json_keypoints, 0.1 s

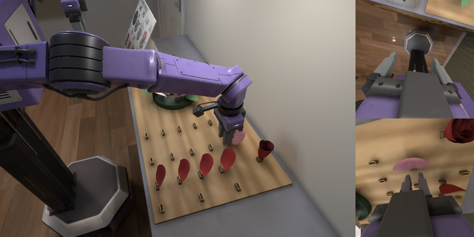R 652 -367 58, 8 0 -100, -4 -100 0, 21. L 270 107 257, 0 0 -100, 0 -100 0, 94. Base. Camera 387 -716 557, 21 68 -71, 95 -30 -1
{"right": {"points": [643.0, -366.3, 177.5, 652.8, -346.3, 57.8, 651.3, -387.6, 57.9]}, "left": {"points": [269.9, 107.5, 377.4, 270.0, 50.5, 257.4, 270.0, 164.5, 257.4]}, "base": [0.0, 0.0, 0.000]}

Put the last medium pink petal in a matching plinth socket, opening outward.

{"right": {"points": [644.3, -365.9, 168.3, 654.3, -345.9, 48.6, 652.7, -387.2, 48.7]}, "left": {"points": [270.1, 107.1, 377.3, 270.1, 50.2, 257.3, 270.2, 164.2, 257.4]}, "base": [0.0, 0.1, 0.000]}
